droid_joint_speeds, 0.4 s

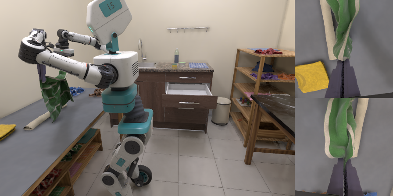R joints 117 28 -89 89 -75 100 -27, 488 -118 1097, 17 -1 -99, 99 -1 17, 4. L joints 119 28 -92 89 107 -97 -28, 488 115 1097, 17 0 -99, -99 1 -17, 3. Torso joints 320. Base. Camera -294 1060 1351, 14 -93 -35, -99 -14 -2

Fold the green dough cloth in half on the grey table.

[0.00, 0.00, 0.00, 0.00, 0.00, 0.00, 0.01, 0.98, 0.00, 0.00, 0.00, 0.01, 0.00, 0.00, 0.00, 0.99, 0.000, 0.000, 0.000, -0.017]
